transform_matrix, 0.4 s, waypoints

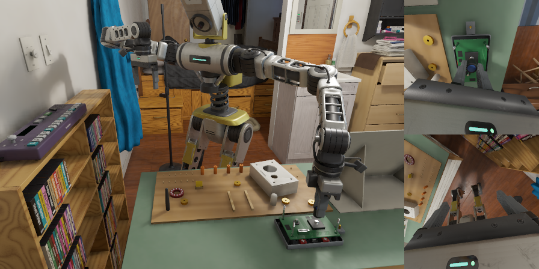R 320 -118 327, 0 0 -100, 0 -100 0, 110. L 358 631 88, 0 0 -100, 87 49 0, 23. Base. Camera 1013 748 569, -71 -58 -40, -63 78 0
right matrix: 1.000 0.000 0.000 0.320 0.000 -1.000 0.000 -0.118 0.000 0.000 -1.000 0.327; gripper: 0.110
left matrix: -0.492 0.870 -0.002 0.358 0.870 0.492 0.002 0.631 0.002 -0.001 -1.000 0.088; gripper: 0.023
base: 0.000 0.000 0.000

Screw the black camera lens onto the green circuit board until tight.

left matrix: -0.492 0.871 -0.002 0.357 0.871 0.492 0.002 0.632 0.002 -0.001 -1.000 0.066; gripper: 0.016
